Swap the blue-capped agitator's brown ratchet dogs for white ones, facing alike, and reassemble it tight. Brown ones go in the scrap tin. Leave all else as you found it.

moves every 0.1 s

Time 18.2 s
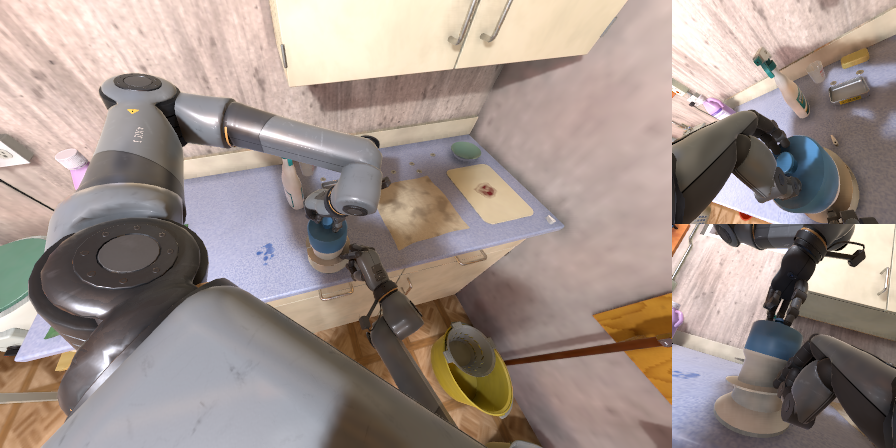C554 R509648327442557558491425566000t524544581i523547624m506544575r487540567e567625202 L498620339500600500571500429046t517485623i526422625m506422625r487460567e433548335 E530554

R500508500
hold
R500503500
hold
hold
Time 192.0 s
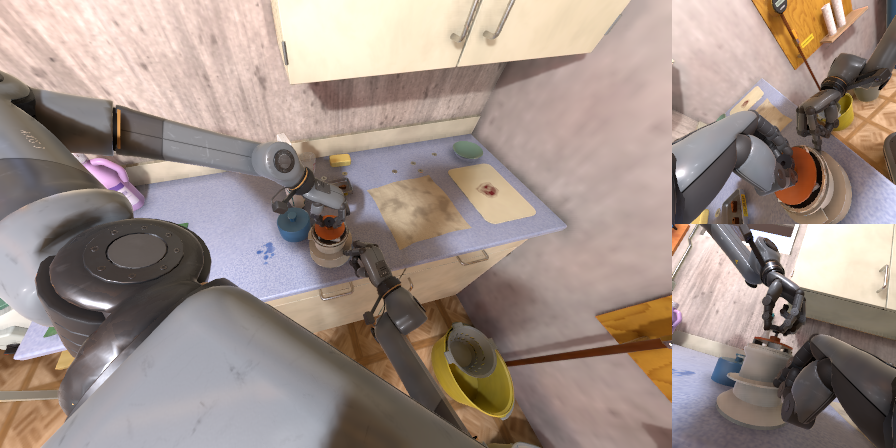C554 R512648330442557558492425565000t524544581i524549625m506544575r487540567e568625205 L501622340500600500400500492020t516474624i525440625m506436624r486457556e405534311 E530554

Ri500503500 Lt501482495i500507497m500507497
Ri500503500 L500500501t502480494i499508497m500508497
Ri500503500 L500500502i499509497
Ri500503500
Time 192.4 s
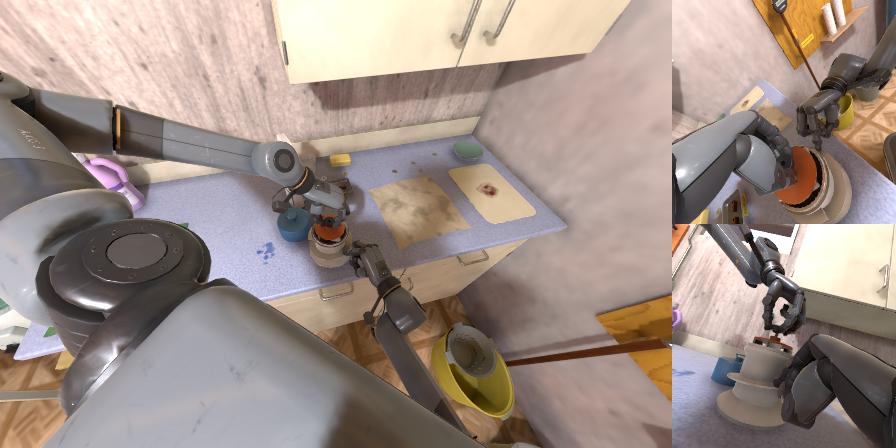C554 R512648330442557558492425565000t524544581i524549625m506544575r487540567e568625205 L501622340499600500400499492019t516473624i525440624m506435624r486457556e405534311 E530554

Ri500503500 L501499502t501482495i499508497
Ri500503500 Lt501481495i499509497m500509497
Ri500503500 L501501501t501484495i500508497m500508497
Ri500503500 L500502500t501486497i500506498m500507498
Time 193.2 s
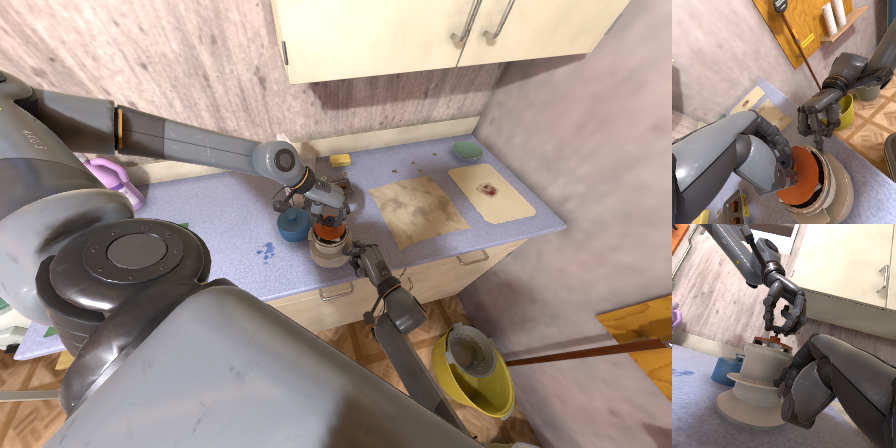C554 R512648330442557558492425565000t524544581i524549625m506544575r487540567e568625205 L501622341500600500400500492019t516473624i525439624m506435624r486457556e405534311 E530554

Ri500503500 L500500500m500509497
Ri500503500 L501500500
Ri500503500 L501500500
Ri500503500 L502499499t501487497i500507498m500507498
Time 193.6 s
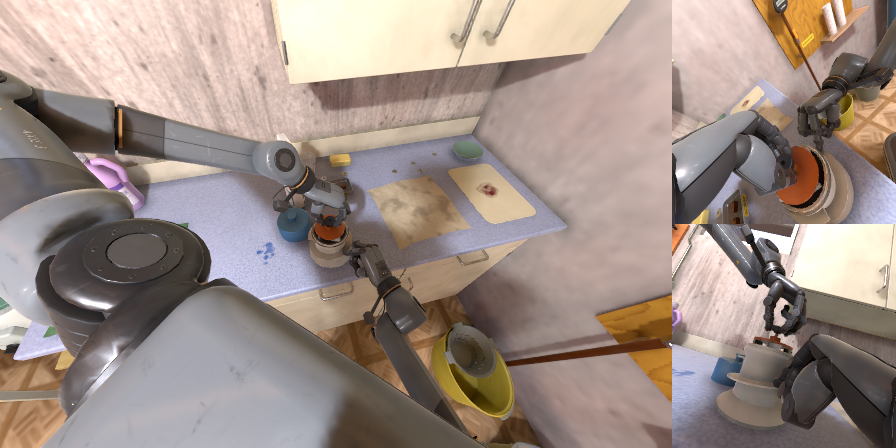C554 R512648330442557558492425565000t524544581i524549624m506544575r487540567e568625205 L501622341499600500400499492019t516473624i525439624m506435624r486457556e405534311 E530554

Ri500503500 L502500500
Ri500503500 L501501501
Ri500503500 L500502501
Ri500503500 Lt501485496
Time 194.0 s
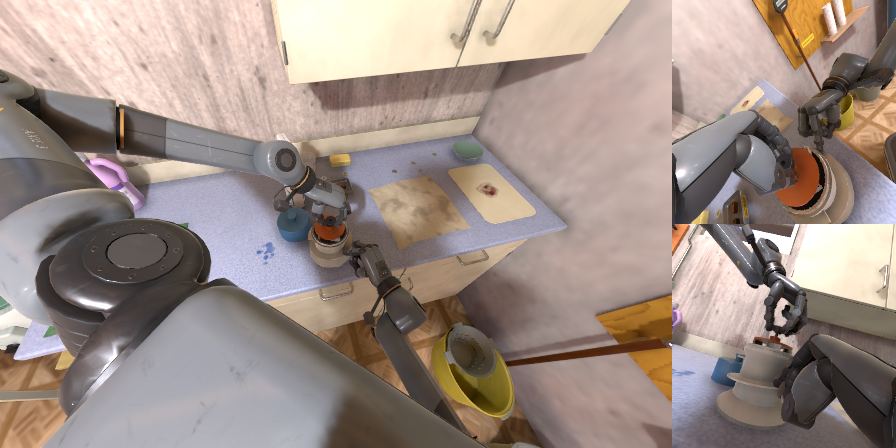C554 R512648330442557558492425565000t524544581i524549625m506544575r487540567e568625205 L501622341500600500400500492020t516473624i525439625m506435625r486457556e405535312 E530554

L499502500t501483496i500508498m500508497
Lt502481495i499509497m500509496
L500501500m500510496
L500500500
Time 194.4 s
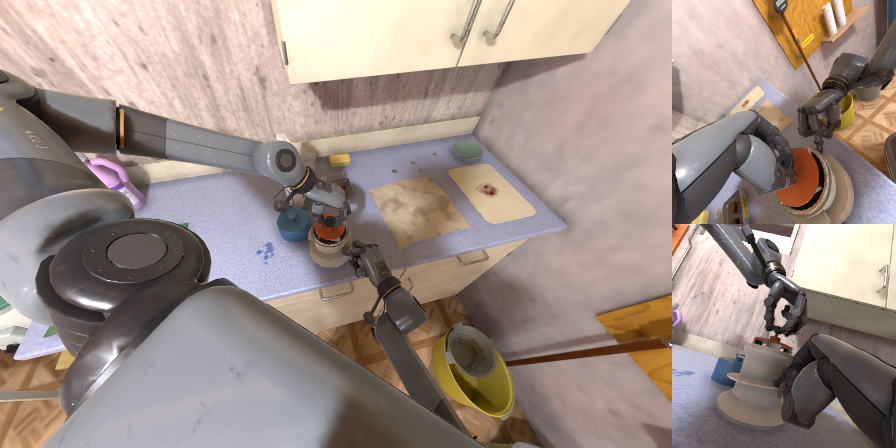C554 R512648330442557558492425565000t524544581i524549625m506544575r487540567e568625205 L501622341499600500400500492019t516473624i525439625m506435624r486457556e405535312 E530554

L501500499
L501499498t501484495i500508497m500508497
Lt501486497i500506498m500507498
L501500499
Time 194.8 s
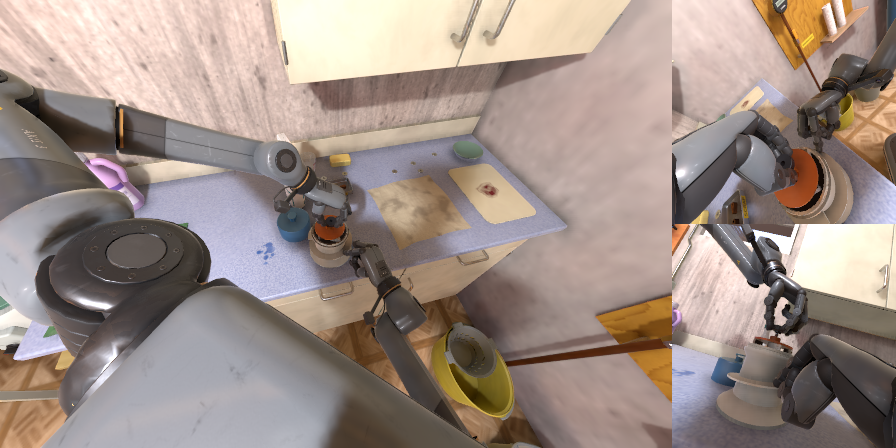C554 R512648330442557558492425565000t524544581i524549624m506544575r487540567e568625205 L502622340499600500400499492019t516473624i525439624m506435624r486457556e405535312 E530554

L501502500
L500502500
L500503500t501485496i500507498
L499503501t502483495i500508498m500508497
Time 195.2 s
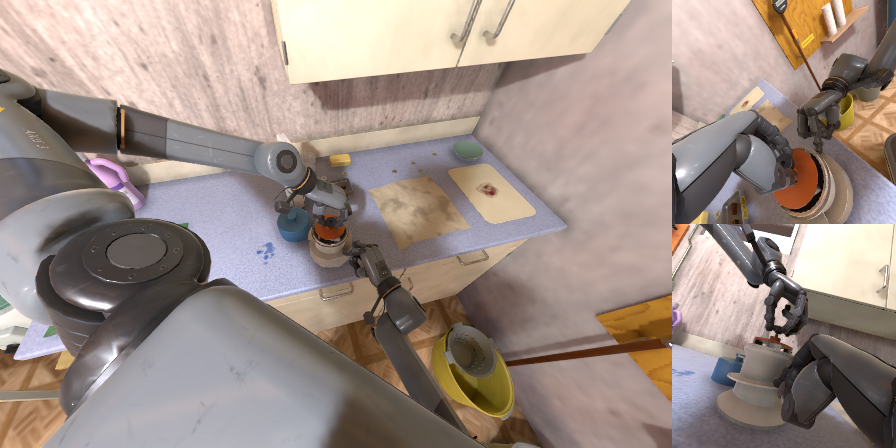C554 R512648330442557558492425565000t524544581i524549624m506544575r487540567e568625205 L502623340500600500400500492020t516473624i525439624m506435624r486457556e405535312 E530554

L499501501t502481494i499509497m500509496
L499500500
hold
Ri500502500 L500501499t501484496i500508497m500508497
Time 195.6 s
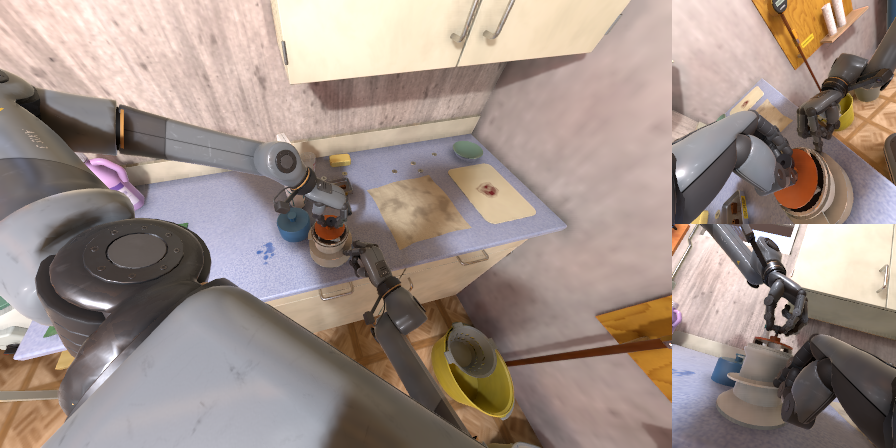C554 R512648330442557558492425565000t524544581i524549624m506544575r487540567e568625205 L502622340499600500400499492019t517473624i525439625m506435624r486457556e405535312 E530554

L500502499t501487497i500507498m500507498
hold
Ri500503500 L499502500t501484496
Ri500503500 Lt501482495i499509497m500508497
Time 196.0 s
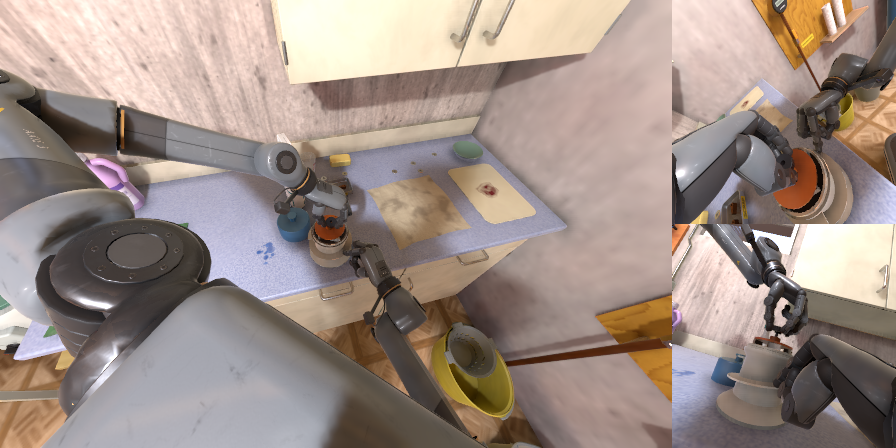C554 R512648330442557558492425565000t524544581i524549624m506544575r487540567e568625205 L502623340500600500400500492019t517473624i525439625m506435624r486457556e405535312 E530554

Ri500503500 L499501499t501481495m500509497
Ri500503500
Ri500503500 L499501500
Ri500503500
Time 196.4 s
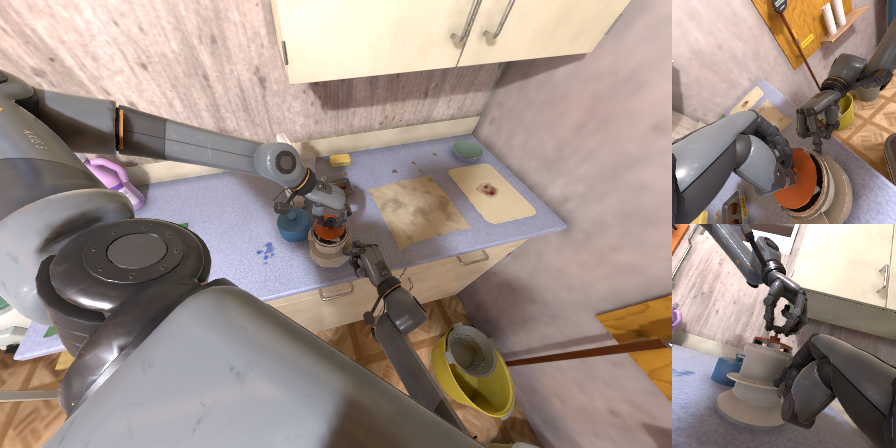C554 R512648330442557558492425565000t524544581i524549624m506544575r487540567e568625205 L502622340500600500400500492019t516473624i525439625m506435624r486457556e405535312 E530554

Ri500503500 L499502500
Ri500503500 L500503500
Ri500503500 L499502500
Ri500503500 L497501499
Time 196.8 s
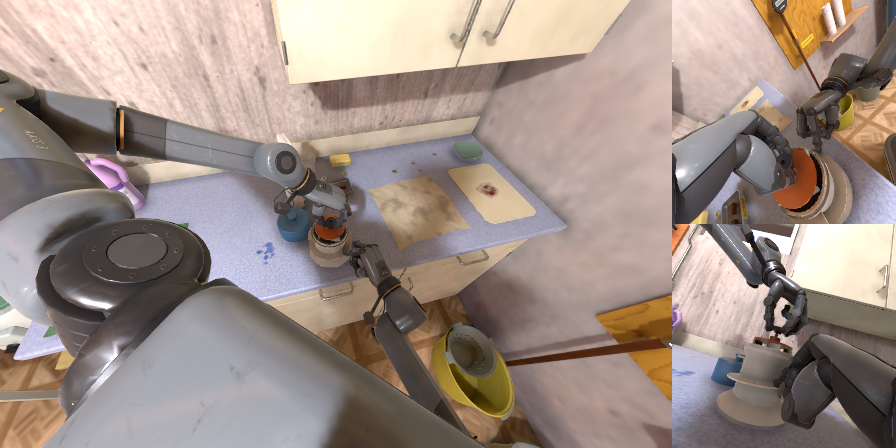C554 R512648330442557558492425565000t524544581i524549624m506544575r487540567e568625205 L502623340500600500400500492019t516473624i525439625m506435624r486457556e405535312 E530554

Ri500503500 L498501499
Ri500503500 L499502500
hold
L499503500
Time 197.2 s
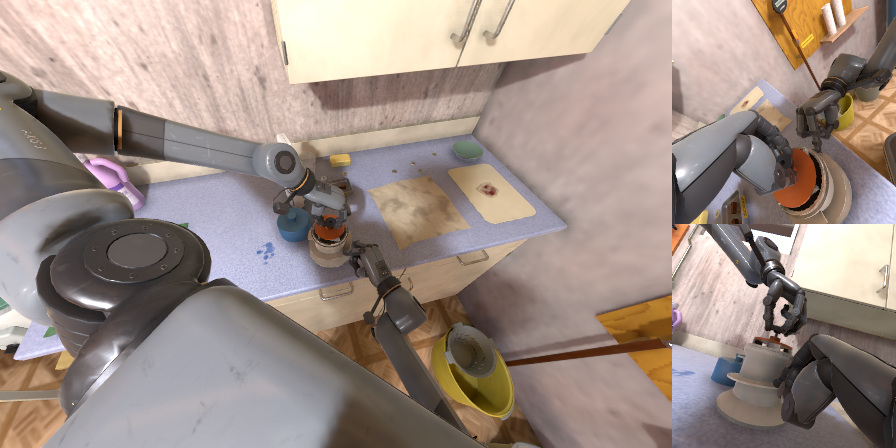C554 R512648330442557558492425565000t524544581i524549624m506544575r487540567e568625205 L501623340500600500400500492019t516473624i525439625m506435624r486457556e405535311 E530554

hold
L499502500
L498501501
hold
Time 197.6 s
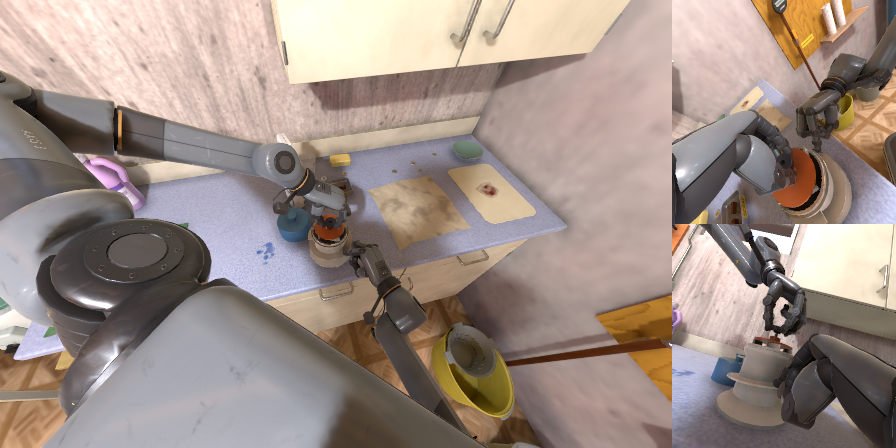C554 R512648330442557558492425565000t524544581i524549624m506544575r487540567e568625205 L501622340500600500400500492019t516473624i525439625m506435624r486457556e405534311 E530554

hold
L499503500
hold
hold
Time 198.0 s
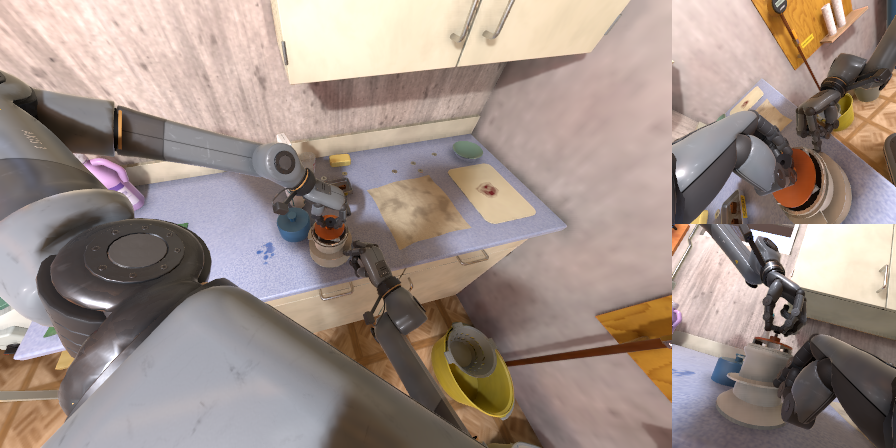C554 R512648330442557558492425565000t524544581i524549624m506544575r487540567e568625205 L501623340500600500400500492019t516473624i525439625m506435624r486457556e405535311 E530554

Ri500503500 L497502501
Ri500503500 L497501501
Ri500503500 L499502501
Ri500503500
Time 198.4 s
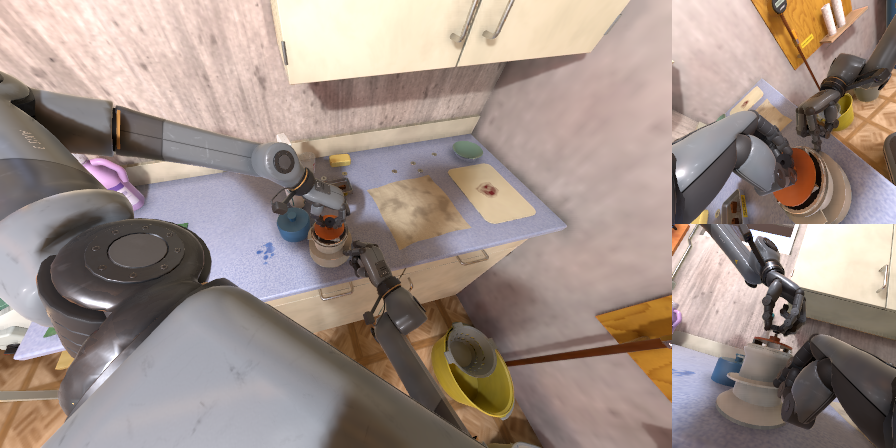C554 R512648330442557558492425565000t524544581i524549624m506544575r487540567e568625205 L501623340500600500400500492019t516472624i525439625m506435624r486457556e405534311 E530554

Ri500503500 Lt503482495i499510497m500510496
Ri500503500
Ri500503500 L499502501
Ri500503500 L497501502
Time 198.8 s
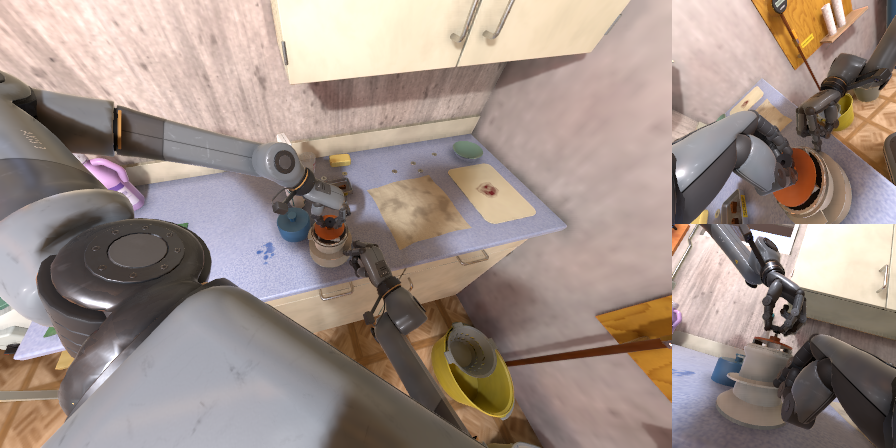C554 R512648330442557558492425565000t524544581i524549624m506544575r487540567e568625205 L501623340500600500400500492019t517473624i525439625m506435624r486457556e405534311 E530554

Ri500503500 L496501503
Ri500503500 L497500503
Ri500503500 L499499502
Ri500503500 L500500501
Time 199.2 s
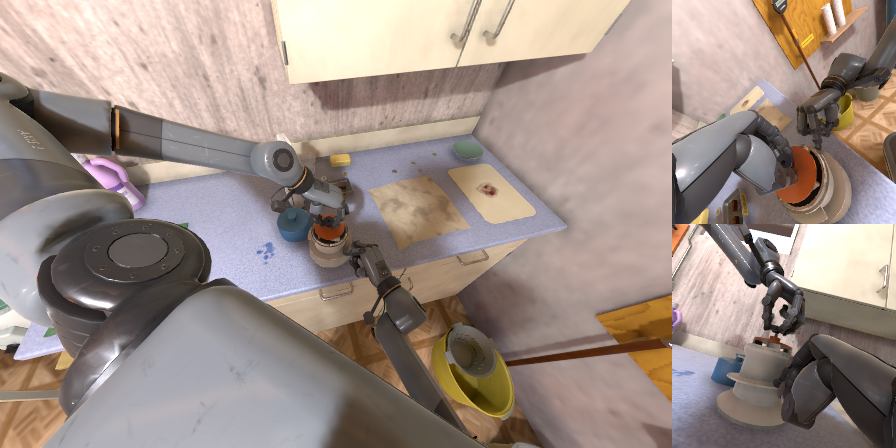C554 R512648330442557558492425565000t524544581i524549624m506544575r487540567e568625205 L500622340500600500400500492019t517473624i525439625m506435624r486457556e404534311 E530554

Ri500503500 L501502500t500487496i500507497m500507498
Ri500504500
L500502500t500485496
L500503500t501483496i500507498m500507498
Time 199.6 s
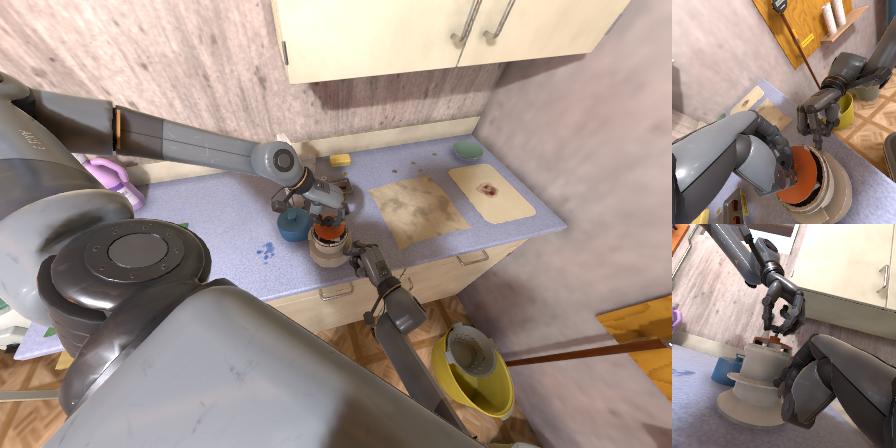C554 R512648330442557558492425565000t524544581i524549625m506544575r487540567e568625205 L500623341500600500400500492019t516474624i525440624m506436624r486457556e405534311 E530554

Ri500503500 L501502500t502481495i500508497m500508497
L501501501t502480495i499509497
L500501501m500509497
L500501500
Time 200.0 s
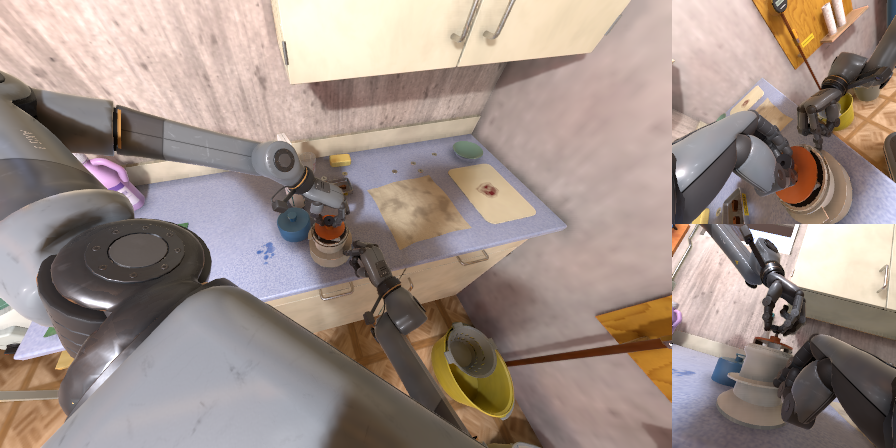C554 R512648330442557558492425565000t524544581i524549625m506544575r487540567e568625205 L500622341500600500400500492019t516473624i525440624m506436624r486457556e405534311 E530554

L500502500
hold
L500503500
Ri500503500 L501502501
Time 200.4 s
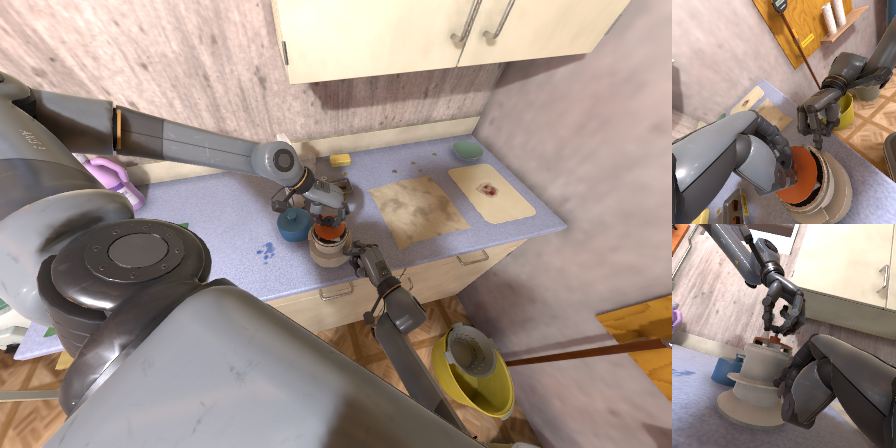C554 R512648330442557558492425565000t524544581i524549625m506544575r487540567e568625205 L500623341500600500400500492019t516473624i525440624m506436624r486457556e405534311 E530554

L502501502
Ri500503500 L503501502
Ri500503500 L503500501
L502499501
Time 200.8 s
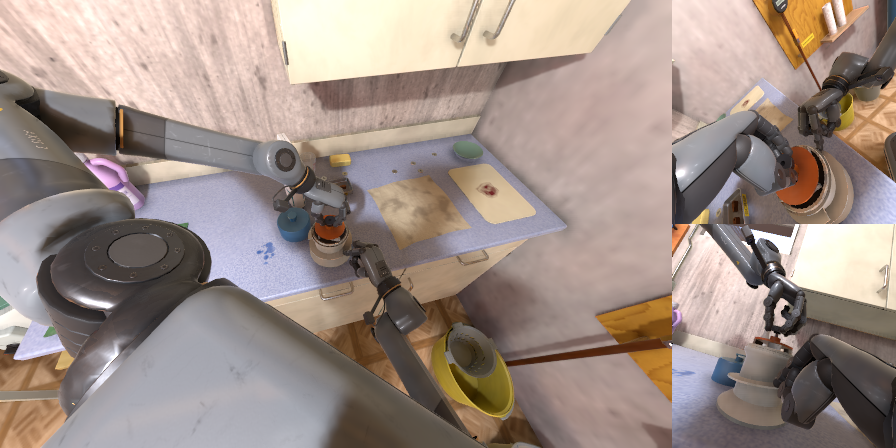C554 R512648330442557558492425565000t524544581i524549624m506544575r487540567e568625205 L501622341499600500400499492019t517473624i525440624m506436624r486457556e405535312 E530554

L500500500
L499502500t501486497i500506499m500506498
hold
R500500500 L500503500t501485496i500507498m500507498
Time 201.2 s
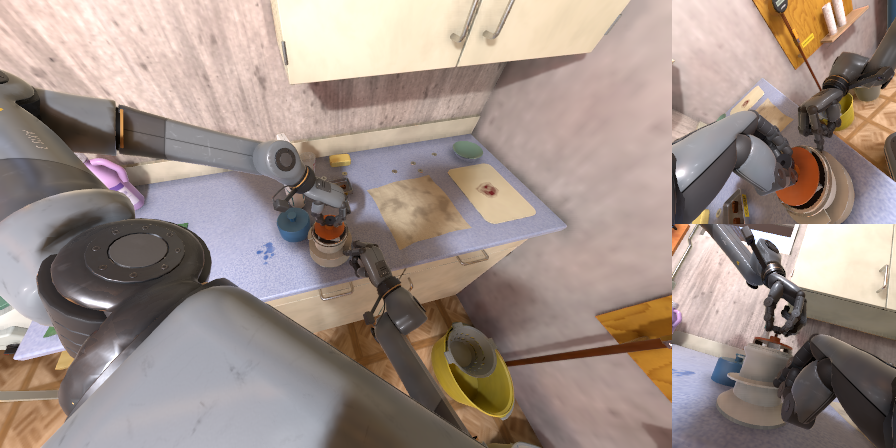C554 R512648330442557558492425565000t524544581i524549624m506544575r487540567e568625205 L501622341500600500400500492019t517473624i525439625m506435624r486457556e405535312 E530554

L500503500t501484495i500508497m500508497
L500502500t501482495i499509497m500509497
Ri500499500 L501500500t501481495i499510497
L501501500
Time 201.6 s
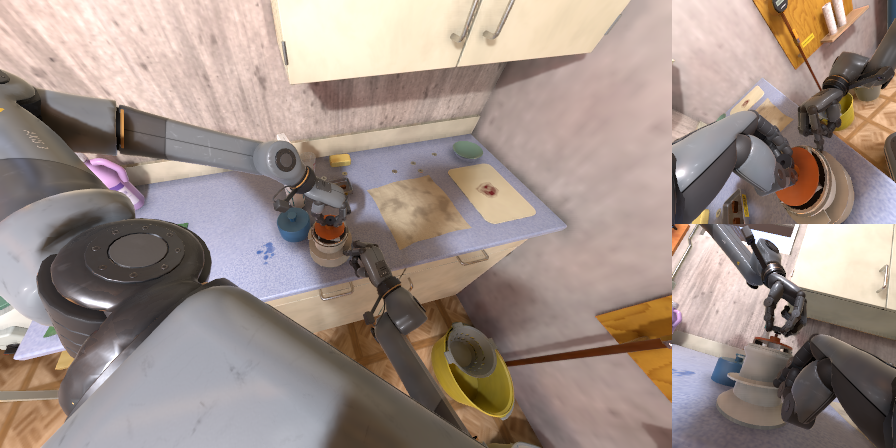C554 R512648330442557558492425565000t524544581i524549624m506544575r487540567e568625205 L501623341499600500400499492019t517473624i525439625m506435624r486457556e405535312 E530554

hold
Ri500498499 L500502500
L500503500
Ri500498499
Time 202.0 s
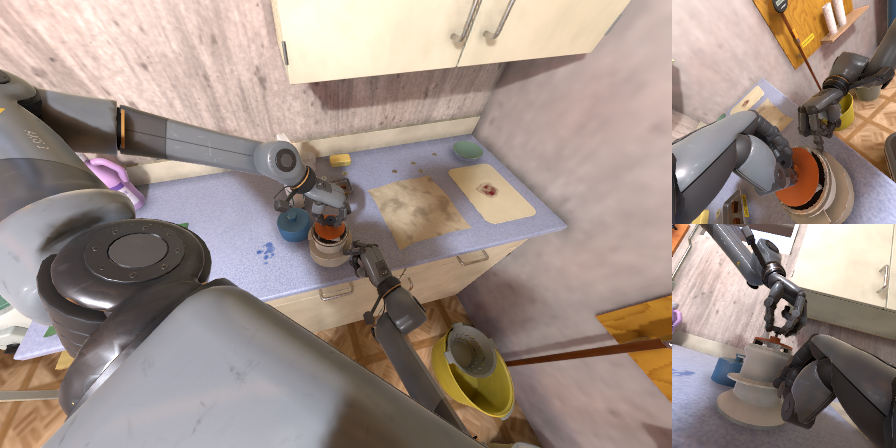C554 R512648330442557558492425565000t524544580i524548624m506544575r487540567e568625205 L501623341500600500400500492019t516473624i525440625m506436624r486457556e405535312 E530554

Ri500498499 L502501499
Ri500497499 L501501500
L500501500
L500502500
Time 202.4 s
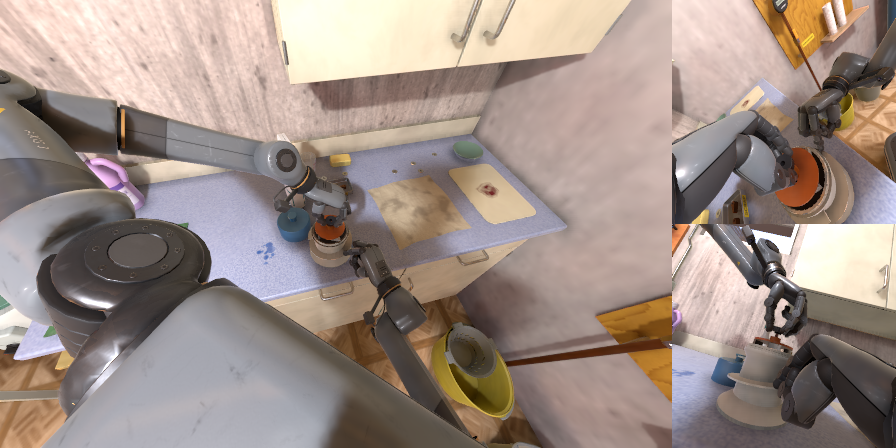C554 R512648330442557558492425565000t524544580i523547623m506544575r487540567e568625205 L502622341499600500400499492019t516473624i525440625m506436624r486457556e405535312 E530554

hold
Ri500497499
hold
L501501498
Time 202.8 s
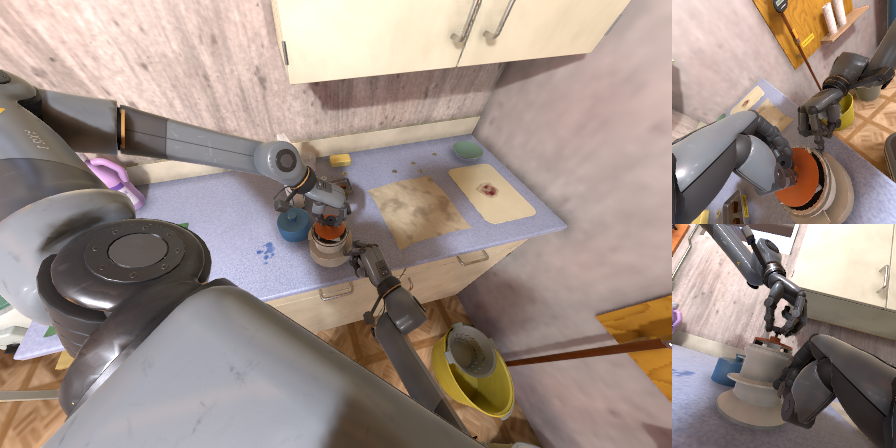C554 R512648330442557558492425565000t524544580i523546623m506544575r487540567e568625205 L502623341499600500400500492019t516473624i525440625m506436624r486457556e405535312 E530554

Ri500499500 L502500497
Ri500500499
L501499497
L501500498t502486497i500506498m500506498
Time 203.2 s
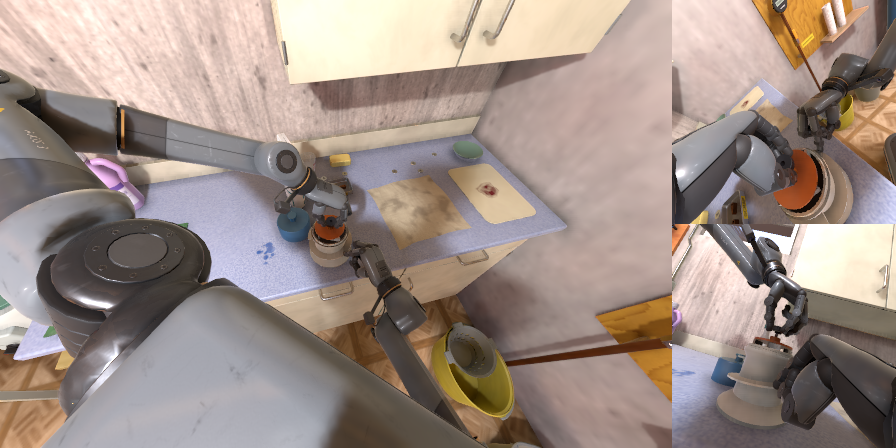C554 R512648330442557558492425565000t524543581i523546623m506544575r487540567e568625205 L502622340499600500400499492019t516473624i525440625m506435625r486457556e405535312 E530554

Ri500501500 L500501500
L499502501
Ri500502501 L499502501
Lt501485496
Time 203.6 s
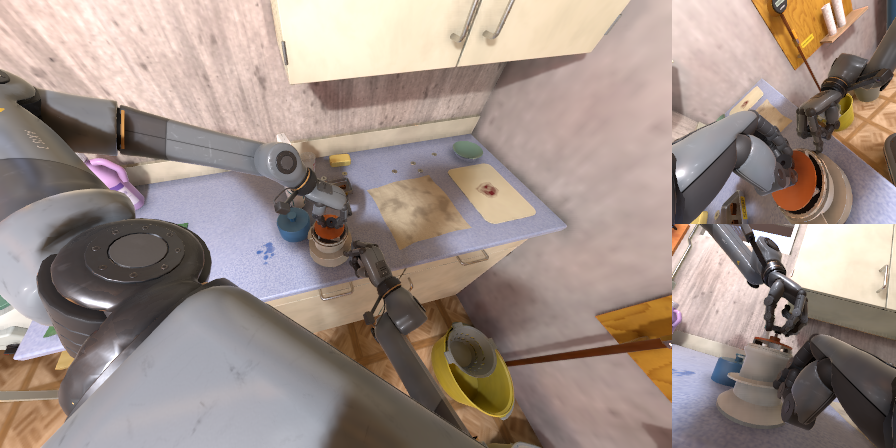C554 R512648330442557558492425565000t524543581i523547624m506544575r487540567e568625205 L502623340500600500400500492019t516473624i525440625m506435625r486457556e405535312 E530554

L499502501t501483495i500508497m500508497
Ri500499500 L499503501t502481495i500509497
L500503500m500509496
L500503500
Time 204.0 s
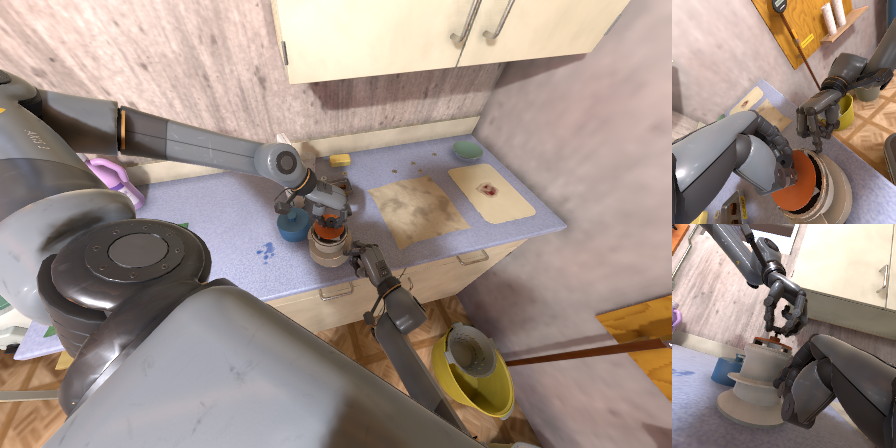C554 R512648330442557558492425565000t524544581i524547624m506544575r487540567e568625205 L502623340500600500400500492019t517473624i525439625m506435624r486457556e405535312 E530554

Lm500509497
hold
hold
R499498502 L499499501
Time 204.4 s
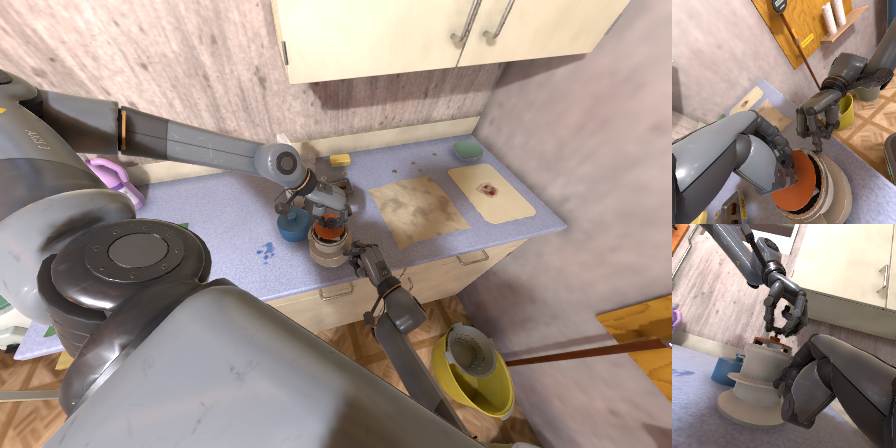C554 R512648330442557558492425565000t524544580i523547624m506544575r487540567e568625205 L502623340500600500400500492019t517473624i525439625m506436624r486457556e405535312 E530554

R498497504 L499497501
R498499505 L498496502
R498503503 L497496504t500487497i500507498m500507498
R499505501 L496498505
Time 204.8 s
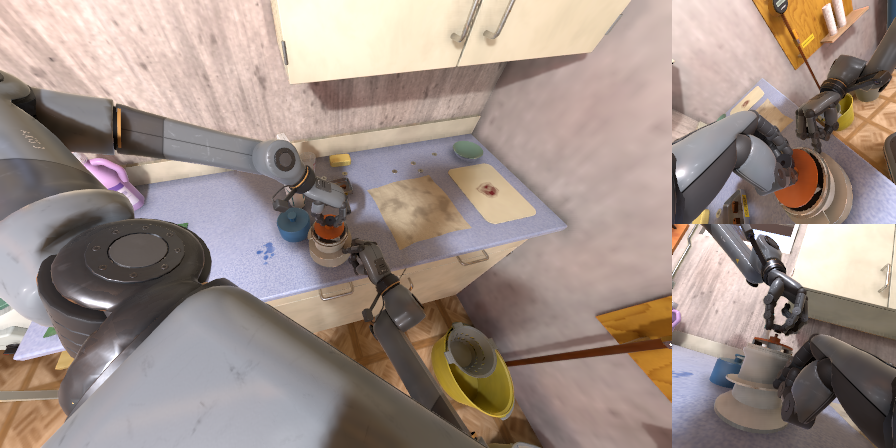C554 R511648331442557558492425565000t524544580i523547624m506544575r487540567e568625206 L501622341499600500400499492019t517473624i525439625m506435625r486457556e405534311 E530554

R500506500 L496500505
hold
L499500502
R500504501
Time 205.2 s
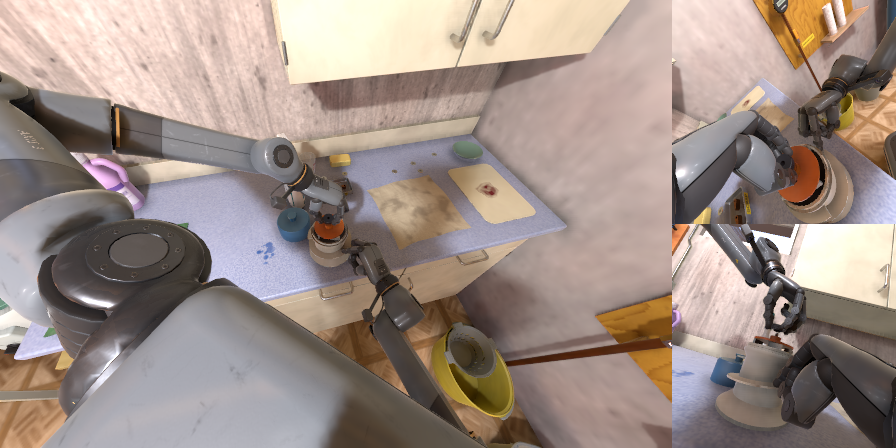C554 R511648332441556558492425565000t524544580i524549624m506544575r487540567e567625207 L500621342499600500400500492020t516473624i525440625m506435625r486457556e404534311 E530554

Ri500497499
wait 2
Ri500496499
L501500502499500499500
L501501502
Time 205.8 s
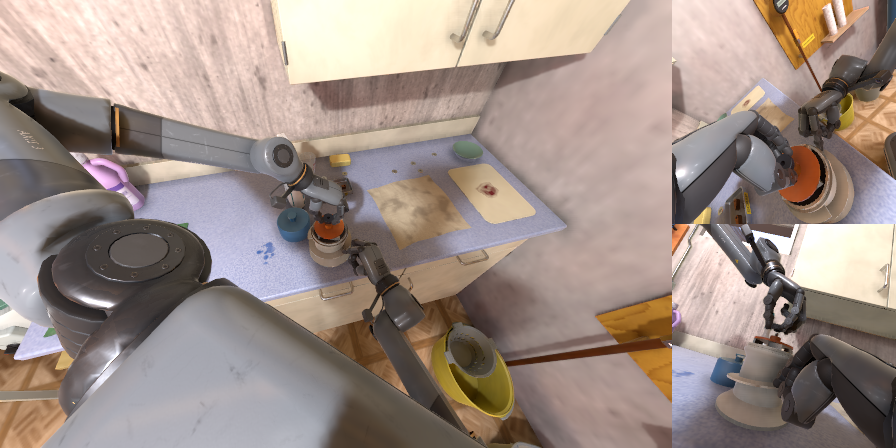C554 R511648332441556558492425565000t524544580i524549624m506544575r487540567e567625207 L500621342500600500400500492020t516473624i525440625m506435625r486457556e405534311 E530554

Ri500496498
Ri500495498 L500502501
L500503501
Ri499493498 L500504500
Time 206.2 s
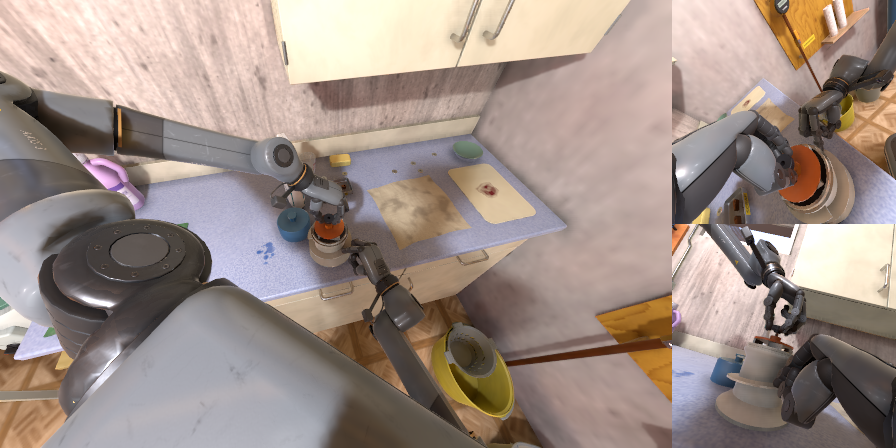C554 R511648332441556558492424565000t524544580i524548624m506544575r487540567e567625207 L500622343500600499400500492020t516473624i525440625m506435625r486457556e405535311 E530554

Ri500494498 L500504500
R500500501500500500500 L500500501t502484496i500508497m500508497
L500500501t503482495
hold
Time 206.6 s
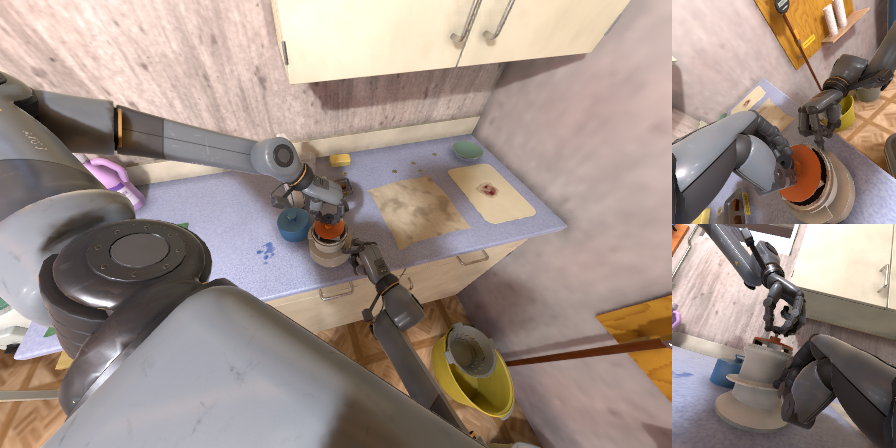C554 R511648332441556558492424565000t524544581i523547624m506544575r487540567e567625207 L500622343500600499400500492019t516473624i525440625m506435625r486457556e405535311 E530554

hold
hold
hold
Lt501484496
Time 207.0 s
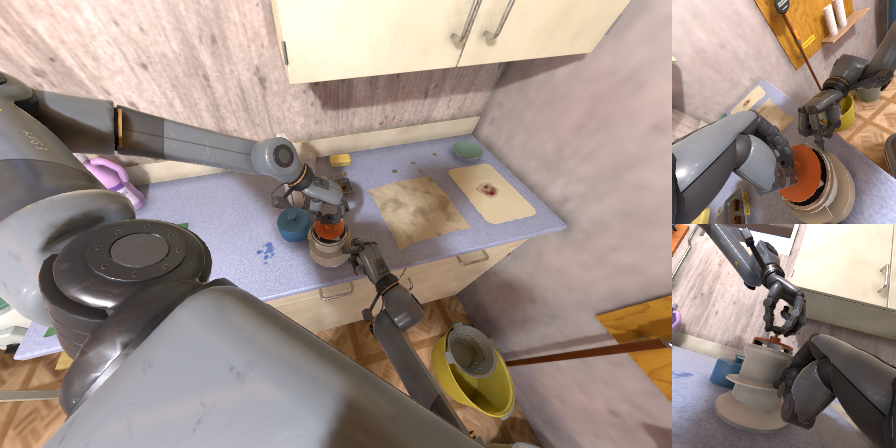C554 R511648332441556558492424565000t524544581i523547624m506544575r487540567e567625207 L500622343500600499400500492019t517473624i525440624m506435625r486457556e405535311 E530554

Lt501487497i500506498m500507498
Ri500497499
hold
hold
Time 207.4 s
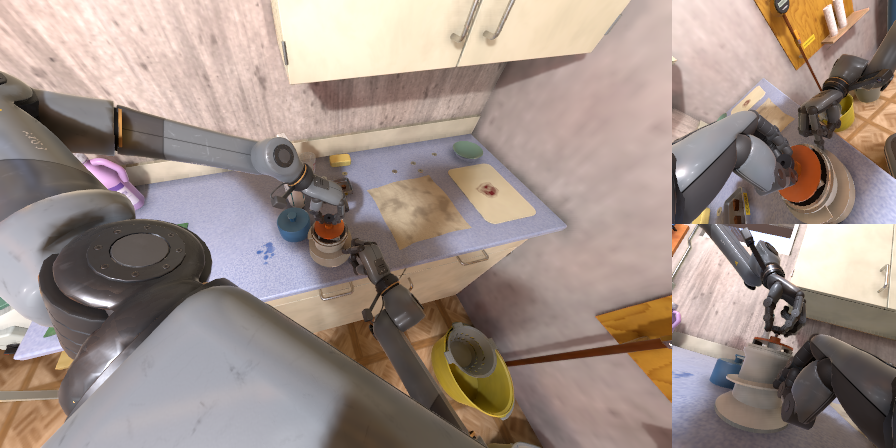C554 R511648332441556558492424565000t524544581i523547624m506544575r487540567e567625206 L500622343500600499400500492019t517473624i525440624m506435625r486457556e405535311 E530554

L500501499
L501501499
L501501499
L501501499t501484496i500507498m500508497
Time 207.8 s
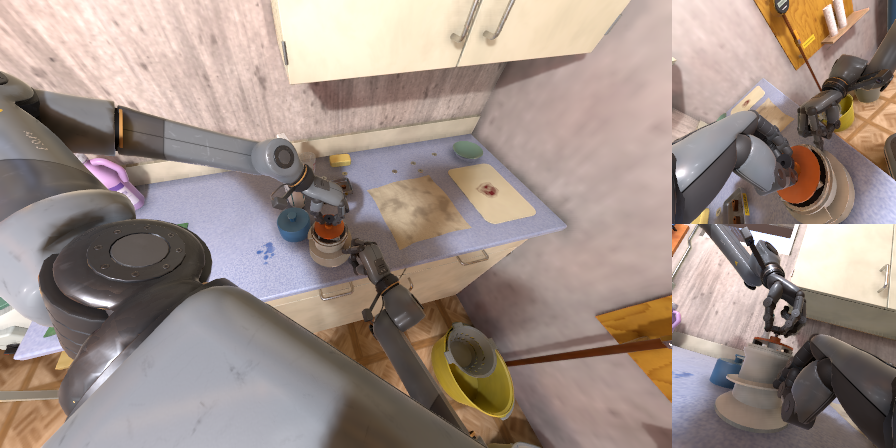C554 R511648332441556558492424565000t524544581i523547624m506544575r487540567e567625206 L500622342500600499400500492019t517473624i525439624m506435625r486457556e405535311 E530554

L500501499t501486497m500507497
L500502500
L500503501
L500503501
